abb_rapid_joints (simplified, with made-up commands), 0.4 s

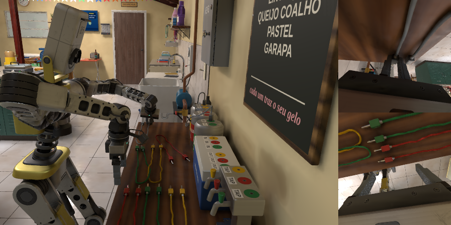R joints -30 121 24 126 108 -67 47, 344 -291 102, 0 0 -100, 0 -100 0, 110. L joints 69 70 -82 102 53 -103 -63, 398 480 21, -7 58 -81, -99 4 12, 17. Torso joints 410. Base. Camera 489 -1087 553, 2 96 -28, 100 -1 2
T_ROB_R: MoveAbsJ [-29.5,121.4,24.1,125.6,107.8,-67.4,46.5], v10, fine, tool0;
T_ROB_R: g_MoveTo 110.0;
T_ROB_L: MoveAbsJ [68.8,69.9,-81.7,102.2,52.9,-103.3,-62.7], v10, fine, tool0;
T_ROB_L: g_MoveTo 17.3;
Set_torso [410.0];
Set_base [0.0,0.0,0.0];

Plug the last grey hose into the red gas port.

T_ROB_R: MoveAbsJ [-29.5,121.3,24.0,125.7,107.7,-67.4,46.5], v10, fine, tool0;
T_ROB_L: MoveAbsJ [69.3,70.3,-81.3,102.8,53.3,-104.0,-63.1], v10, fine, tool0;
T_ROB_L: g_MoveTo 0.0;
